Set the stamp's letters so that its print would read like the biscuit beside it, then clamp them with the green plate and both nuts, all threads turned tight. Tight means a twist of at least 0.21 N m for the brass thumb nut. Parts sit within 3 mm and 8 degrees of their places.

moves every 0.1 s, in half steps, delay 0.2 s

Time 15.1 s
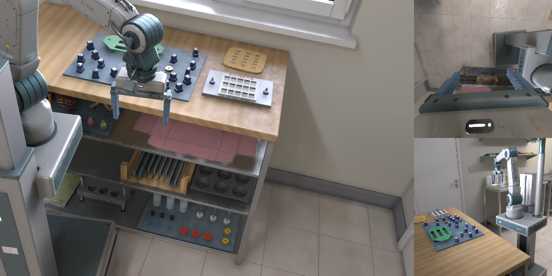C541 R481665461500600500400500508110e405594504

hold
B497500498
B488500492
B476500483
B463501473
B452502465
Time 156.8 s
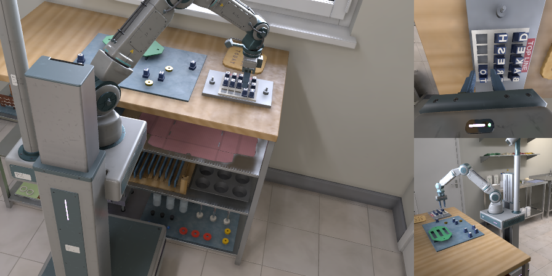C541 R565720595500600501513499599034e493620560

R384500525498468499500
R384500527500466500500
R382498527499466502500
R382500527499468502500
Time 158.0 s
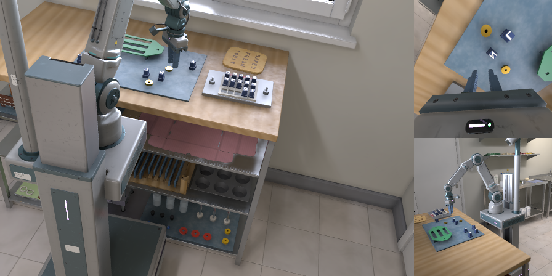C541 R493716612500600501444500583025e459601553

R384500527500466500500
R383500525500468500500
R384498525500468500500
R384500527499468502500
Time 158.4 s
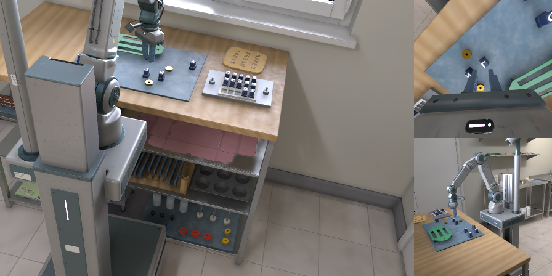C541 R469716617500600500426500568025e452600553

R383500529499468502500
R384502527500468500500
R384502527500466500500
R383506525500466500500
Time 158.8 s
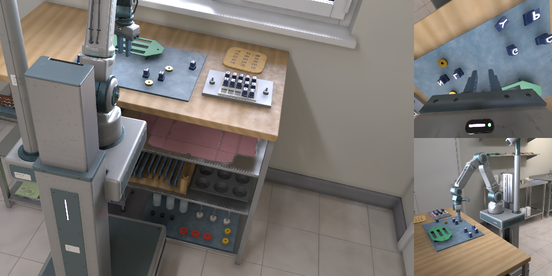C541 R445716623500600500413500549025e446601556

R386516528499468502500
R391526525499468502500e472526548
R405532521500472500500e474528546
R423532517502476501500
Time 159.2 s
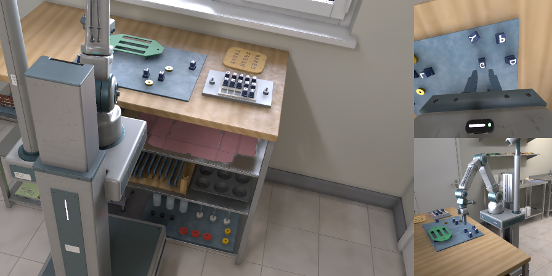C541 R421718628500600500404500528025e439604562

R448526512502484501500
R468516508499490502500
R486508504
R496502501500498500500
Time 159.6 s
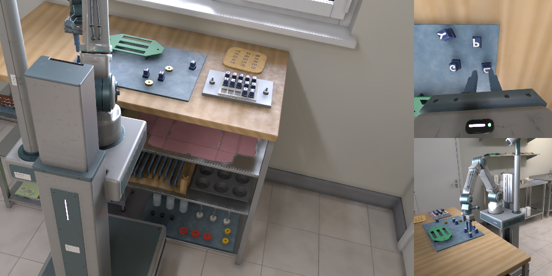C541 R404724632500600500401500511025e434609570

hold
hold
hold
hold
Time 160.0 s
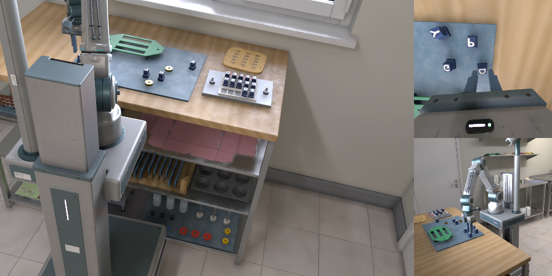C541 R402725632500600500400500509025e433610572

R502500501
hold
R502500501
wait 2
R501508498
R501516498
R501526498500502500500
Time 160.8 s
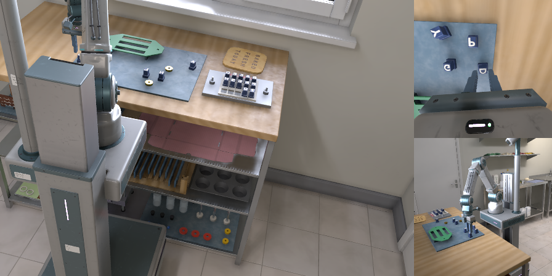C541 R403725632500600500400500509025e433610572

R500530500
R501528498
R501524498
hold
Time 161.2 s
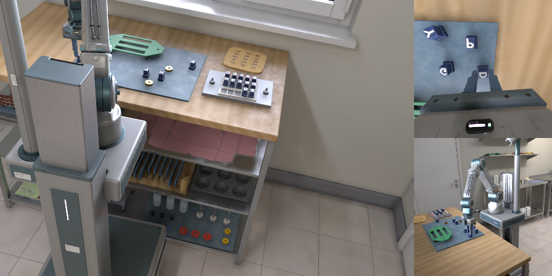C541 R403730632500600500400500510025e432612574

hold
R500502500500500500475
hold
hold
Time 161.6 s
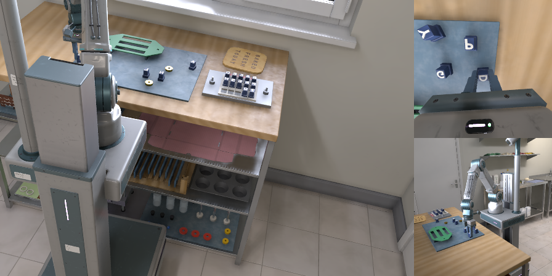C541 R403733632500600500400500510025e432613575

hold
R502500501
R502492501
R500478500
R500452500
R504434499502498501500
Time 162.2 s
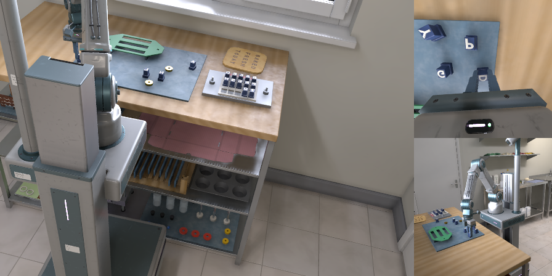C541 R403732632500600500400500510020e432613575

R530428493499488502500
R559434486499476504500
R591458479499470504500
R607484476499470502500
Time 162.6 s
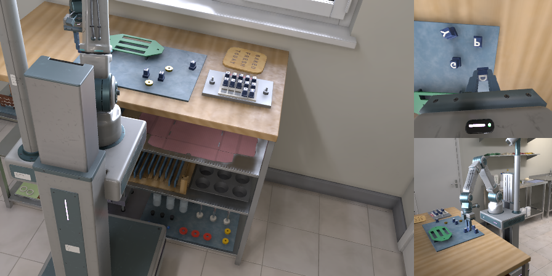C541 R407719631499600500400499504020e435608568

R612498473497470501500
R614500474497470501500
R614500472499470502500
R614500472499470502500
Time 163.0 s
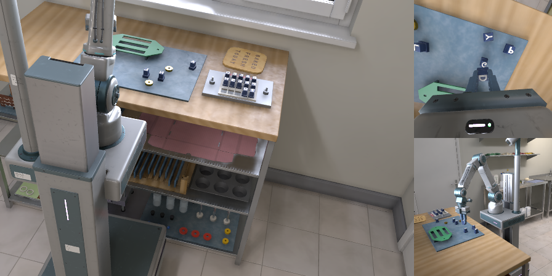C541 R428715627498600499402497483020e445603560

R614500474499470502500
R616500475499470502500
R616500475499468502500
R614500474501468503500
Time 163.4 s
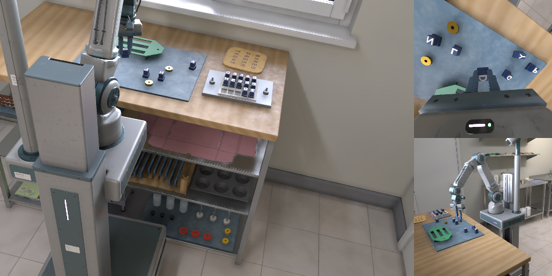C541 R451715621496600498407496463020e453601554

R614500474501470503500
R614500474499470502500
R614500474499470502500
R614500474501470504500
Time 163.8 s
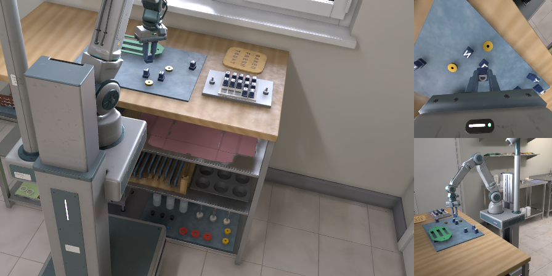C541 R475715616495600498418494444020e461601551

R614500472501470504500
R614500472501468503500
R614500474501468503500
R614500474501470503500
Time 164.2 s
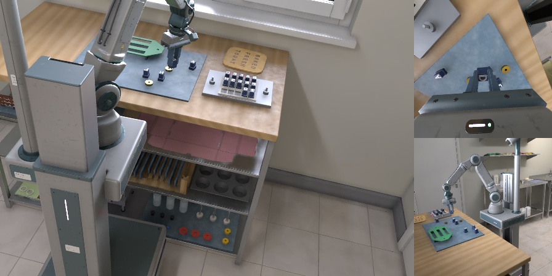C541 R498715610492600496432492427020e471603549

R616500475501470503500e564526490
R616500475501470503500
R616500475501470503500
R613504476501470503500
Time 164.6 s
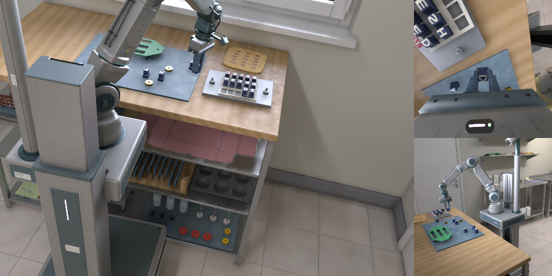C541 R521715605491600496449492414020e483608547

R611508475501470503500
R609514475503470503500
R596516477503474503500
R578518481501480503500
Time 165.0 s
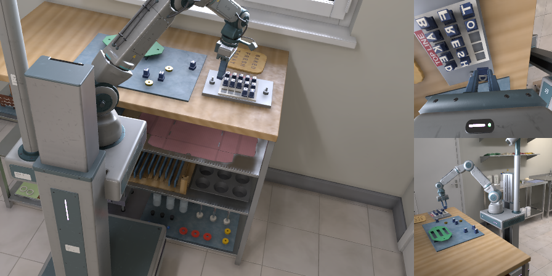C541 R545716600490599494469491405020e496615546

R552514488500486500500
R533510494501490498500
R515504499
R504500499
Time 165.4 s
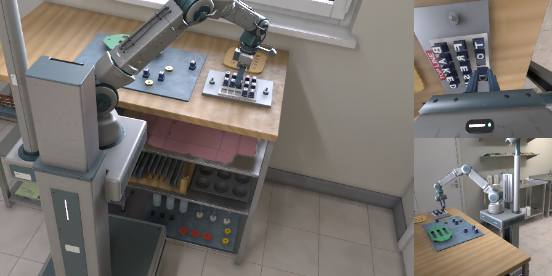C541 R559719596489599494482492402020e507624545

hold
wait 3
R497500501
hold
hold
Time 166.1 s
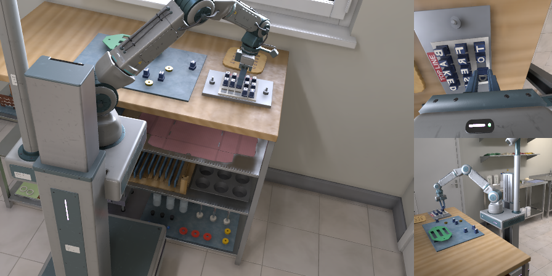C541 R560720596490599494483492402020e508625545

hold
R500504500
R500512500
R500524500
R500530500
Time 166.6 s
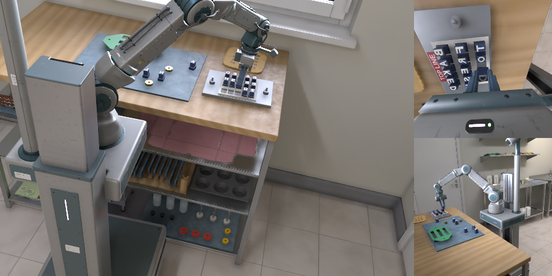C541 R560720596490599494483493402020e508625545

R498530499
R498526499501500503500
R500520500
R502514501
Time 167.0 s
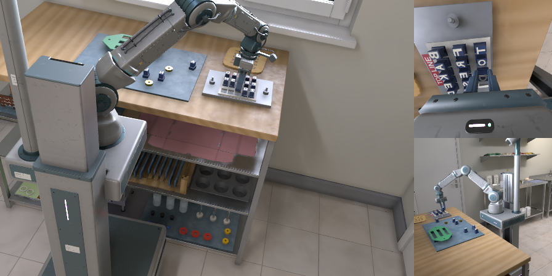C541 R560725596490599494483492402020e509627546

R501508503
R503504503501500498500
R502504501503500490500
R500506500507500485500
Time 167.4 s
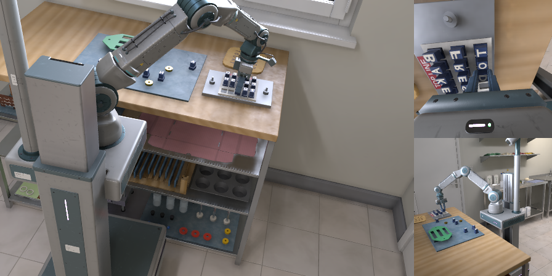C541 R560728596489599495483493402020e511629546

R496506499509500484500
R496508499508500488500
R496506499504500493500
hold
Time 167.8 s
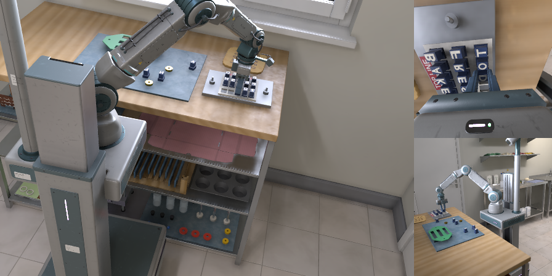C541 R560730596497600499483498402020e508625545

hold
R498500499500500500514
hold
hold
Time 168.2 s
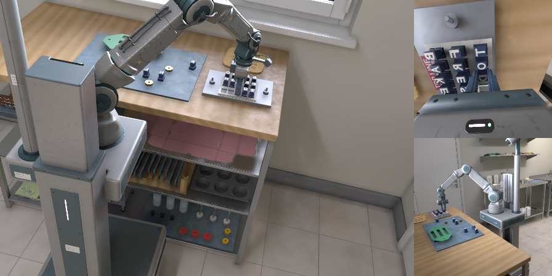C541 R560730596500600501483501402020e507624544

hold
hold
R500492500
R502480501
R499458502500502500500
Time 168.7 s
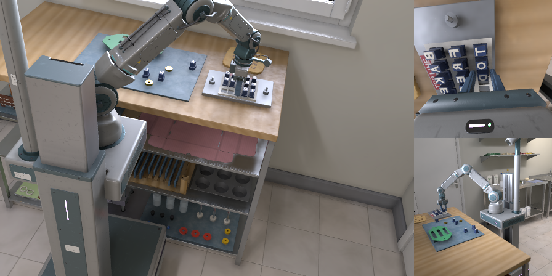C541 R560730596500600501483501402034e507624544

R494442506500504500500
R475438524500508500500
R453450546500510500500
R432472566497512501500
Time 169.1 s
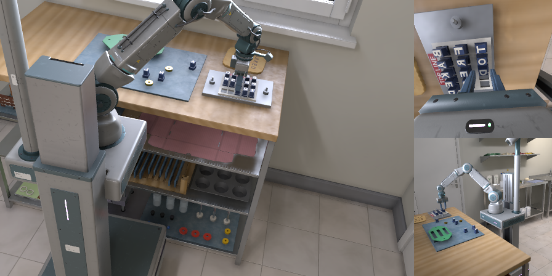C541 R559723597500600501481501402034e504621543

R423488574497512501491
R420498577500514500500
R420502577500514500500
R420506577500512500500
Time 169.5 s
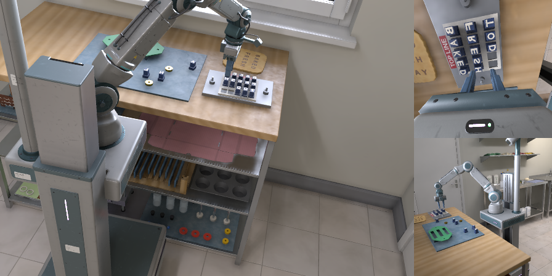C541 R549716606500600500475500403034e497617548

R422510578500512500500
R423518576500512500500
R426526571500512500500
R438532560500512500500
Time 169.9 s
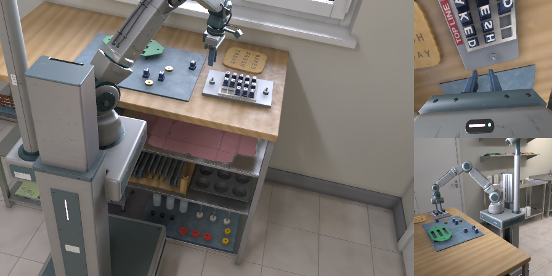C541 R533717622500600500466500406025e491617557

R451530547500510500500
R467524531
R481514519502502501500
R491506508502502501500
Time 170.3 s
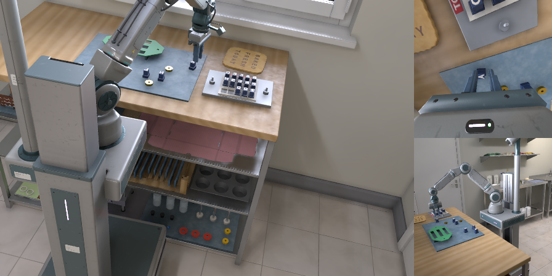C541 R518723637500600499457500410025e487621567

R497502501
hold
hold
hold
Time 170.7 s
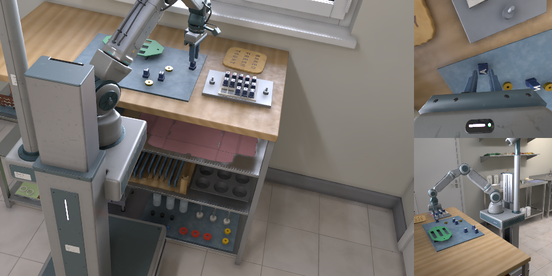C541 R516725639500600500456500410025e487622569

hold
R500508500
R500518500
R500528500
R500530500500498500500
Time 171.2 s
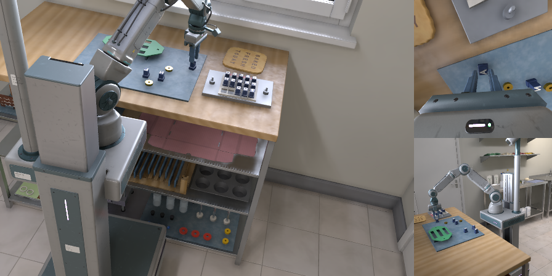C541 R516726639500600500456500410025e487622569

R498528499
R498524499
R500514500
hold
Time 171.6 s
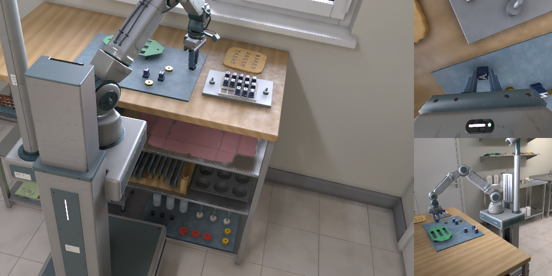C541 R515732639500600500457500410025e488624571

R502502501498500499475
hold
hold
R500504500
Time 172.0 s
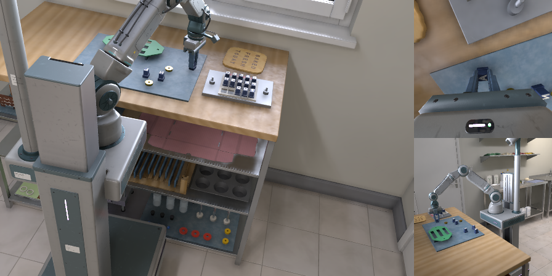C541 R516732639500600500457500410020e488625571

R500498500
R500490500
R500472500
R500452500
R506434494499498502500
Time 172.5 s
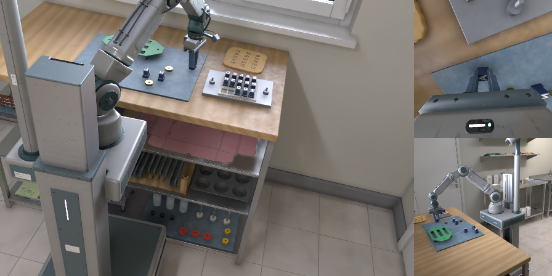C541 R516731639500600499457499410020e488625571

R517424480499494504500
R536436459498490506500
R556464438498488506500
R569490424498486506500
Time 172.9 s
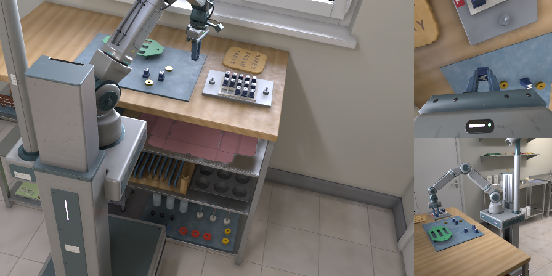C541 R518718637499600499459499409020e487620567

R572498421498486506500
R572500421498486506500
R572504421496486505500
R570508420496486505500
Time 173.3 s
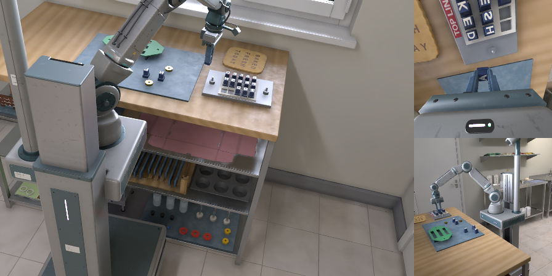C541 R530715624495600498467497406020e492617557

R569512424498488506500
R563514430498488506500
R553516442498490506500
R537514457499492504500
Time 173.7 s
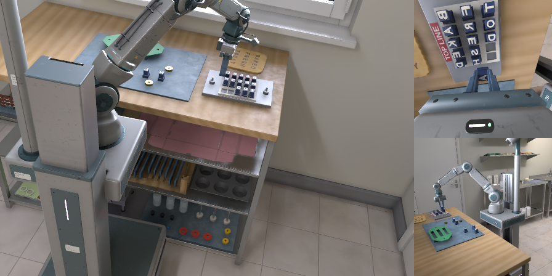C541 R546717606491600496478494403020e499619549

R526510473
R513506485500498500500
hold
R500500500
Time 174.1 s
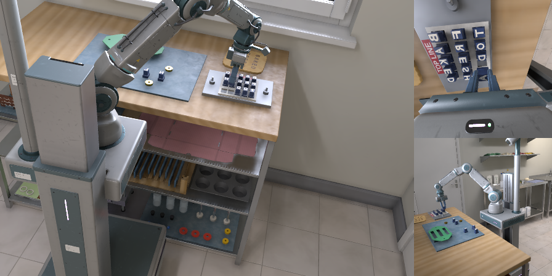C541 R553720598489599494482492402020e504621545

hold
hold
R500506500
R500512500
R500524500
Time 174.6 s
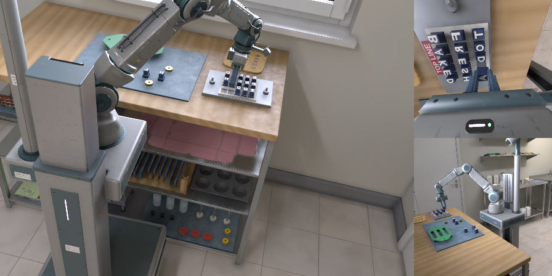C541 R553720597489599494483492402020e504622545

R500528500
R500530500
R500526500
R500520500
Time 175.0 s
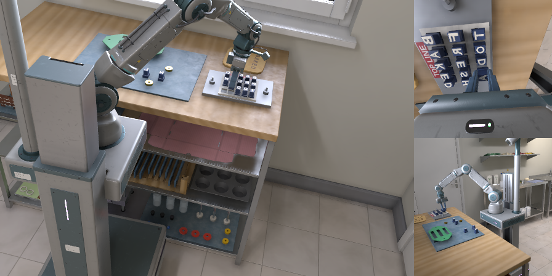C541 R553725597489599494483492402020e505623546

R500514500
R501508503
R503504503
R501502503504500493500
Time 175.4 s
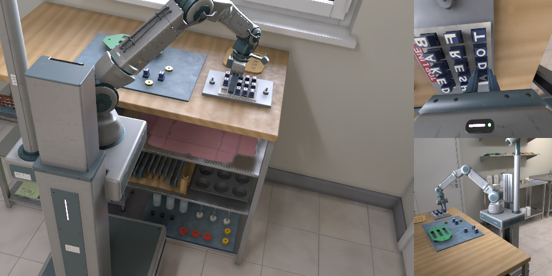C541 R553729597489599494483492402020e507625547

R498506499509500486500
R498508499509500484500
R496508499506500487500
R498506499505500491500
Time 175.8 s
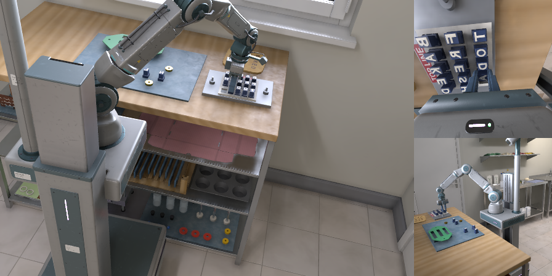C541 R554729598494600497482496402020e506623546

hold
hold
hold
R500500500500500500514
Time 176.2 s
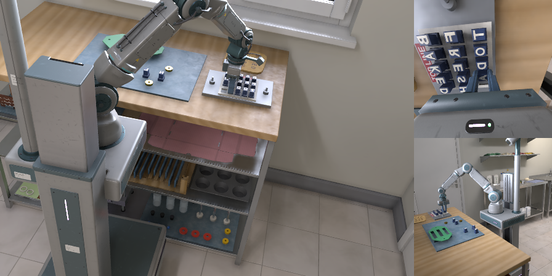C541 R553730597501600501482501402020e503621545

hold
hold
hold
R500494500
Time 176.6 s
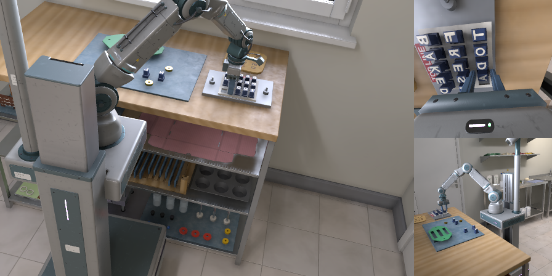C541 R553731597500600501482501402034e503621545

R500484500
R498464499500502500500
R496442501500506500500
R472434501500514500500
R433448505500522500500
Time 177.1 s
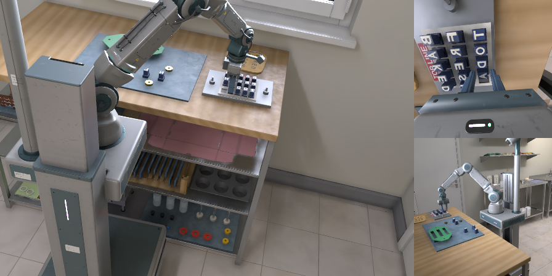C541 R553727597500600501482501402034e502620544

R399468507497528501500
R384486508497530501500
R382496508500530500491
R379500509500532500500
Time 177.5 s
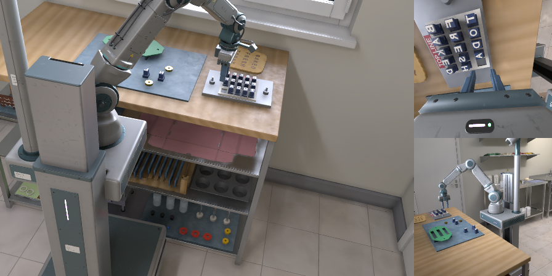C541 R542717598500600500468501405034e492611543

R379500509500532500500
R379500509499530502500
R382500508499530502500
R381500510499530502500
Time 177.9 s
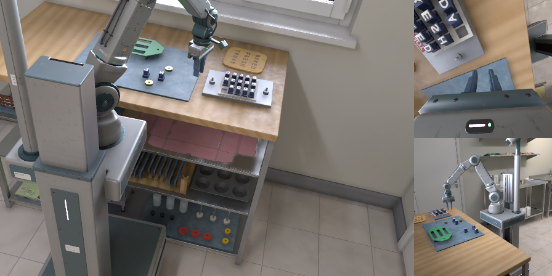C541 R517716600501600500448501414025e477603543

R379500511500532500500
R379500509500532500500
R380500507500530500500
R382500508499530502500
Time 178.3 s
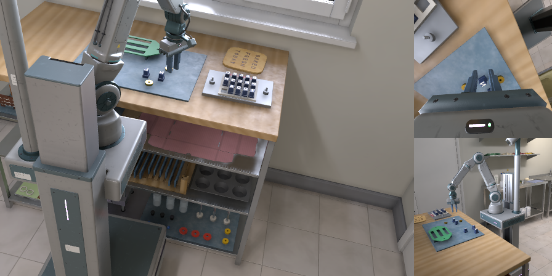C541 R496716602500600500433500426025e465599542

R381500510499532502500
R381500510499532502500
R381500510500530500500
R381502510500530500500
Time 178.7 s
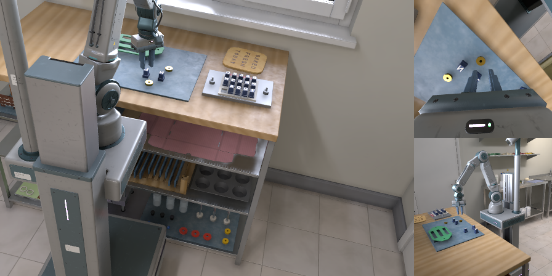C541 R468716604500600500417500444025e455597542

R381510510500532500500
R383522510499532502500
R394530508499530502500
R411534507502526501500e486514542
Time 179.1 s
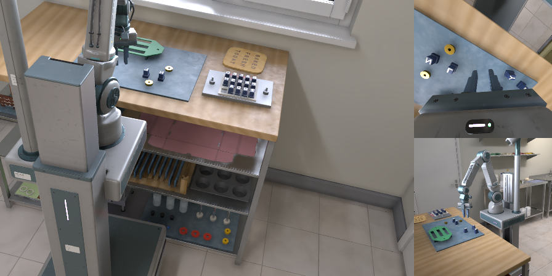C541 R447717605501600500408500461025e448597543

R434530504502520501500
R457522503500512500500
R478512503499506502500
R491504501
